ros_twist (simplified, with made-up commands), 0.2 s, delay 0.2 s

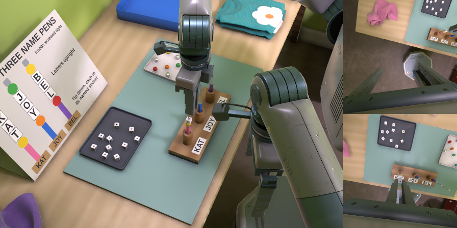R 486 -8 191, 0 0 -100, -34 -94 0, 14. L 363 300 332, 0 0 -100, 0 -100 0, 128. Base. Camera 513 771 1098, 2 -64 -77, -100 -3 0

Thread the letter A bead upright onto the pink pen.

right_twist: {linear: {x: 0.002, y: 0.000, z: -0.033}, angular: {x: 0.00, y: 0.00, z: 0.00}}
right_gripper: {position: 0.011}
left_twist: {linear: {x: 0.000, y: 0.000, z: 0.000}, angular: {x: 0.00, y: 0.00, z: 0.00}}
left_gripper: {position: 0.128}
cmd_vel: {linear: {x: 0.000, y: 0.000}, angular: {z: 0.00}}
